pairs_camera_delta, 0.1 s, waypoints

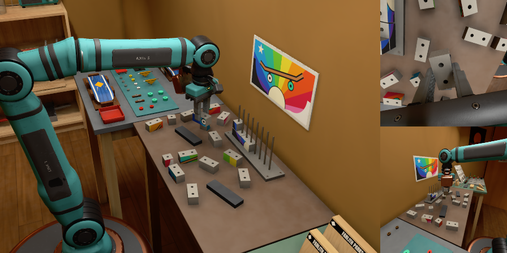R 39 -40 1318, 0 84 54, -69 39 -61, 29. Camera 801, 0 -85 -53

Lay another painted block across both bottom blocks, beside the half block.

position x=+140 y=-48 z=-18 rotation rx=+0.0 ry=+19.2 rz=+11.8 grip=-29
